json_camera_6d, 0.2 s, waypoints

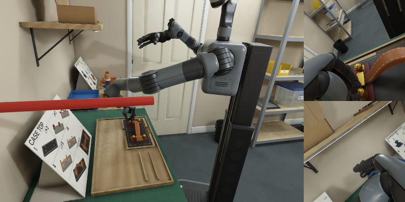R -29 -352 1131, -52 64 -56, -82 -20 53, 96, tips 17 -13 122, 29 106 123, 6 107 125, -18 107 121. L -142 114 1188, -4 92 38, -84 17 -52, 5, tips 15 -36 123, 25 -60 125, 6 -55 123, -13 -41 62. Base. Camera 1440, 5 -92 -38
{"right": {"position": [-0.029, -0.352, 1.131], "rotation": [-0.222, -0.741, -0.634, -0.824, -0.205, 0.528], "gripper": 0.096, "thumb": [0.017, -0.013, 0.122], "index": [0.029, 0.106, 0.123], "middle": [0.006, 0.107, 0.125], "ring": [-0.018, 0.107, 0.121]}, "left": {"position": [-0.142, 0.114, 1.188], "rotation": [0.545, 0.340, -0.767, -0.837, 0.173, -0.518], "gripper": 0.005, "thumb": [0.015, -0.036, 0.123], "index": [0.025, -0.060, 0.125], "middle": [0.006, -0.055, 0.123], "ring": [-0.013, -0.041, 0.062]}, "base": [0.000, 0.000, 0.000]}

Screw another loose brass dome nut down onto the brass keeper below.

{"right": {"position": [-0.029, -0.352, 1.131], "rotation": [-0.222, -0.740, -0.634, -0.824, -0.205, 0.528], "gripper": 0.096, "thumb": [0.017, -0.013, 0.122], "index": [0.029, 0.106, 0.124], "middle": [0.006, 0.107, 0.125], "ring": [-0.018, 0.107, 0.121]}, "left": {"position": [-0.143, 0.114, 1.188], "rotation": [0.544, 0.340, -0.767, -0.838, 0.172, -0.518], "gripper": 0.000, "thumb": [0.017, -0.037, 0.122], "index": [0.025, -0.056, 0.124], "middle": [0.006, -0.055, 0.123], "ring": [-0.013, -0.041, 0.062]}, "base": [0.000, 0.000, -0.001]}
